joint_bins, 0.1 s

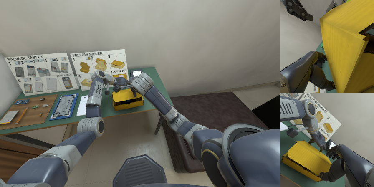R joints 7 41 -43 109 3 -101 35, 507 -46 178, 16 1 -99, 99 7 16, 59, tips 15 10 125, 21 84 126, 4 85 126, -13 85 122, -28 87 109. L joints -8 53 5 45 38 -78 -91, 653 19 54, 30 -10 -95, -2 99 -12, 80, tips 15 1 124, 21 -94 125, 4 -94 126, -12 -95 122, -27 -95 107. Torso joints 559. Base. Camera 110 -14 616, 64 -12 -76, -18 -98 0

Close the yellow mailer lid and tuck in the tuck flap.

127 132 131 124 132 126 128 159 128 128 128 128 128 128 128 128 128 128 128 128 128 128 128 128 128 128 128 128 128 128 213 128 128 128 128 128 128 128 128 128 128 128 128 128 128 128 128 128 128 128
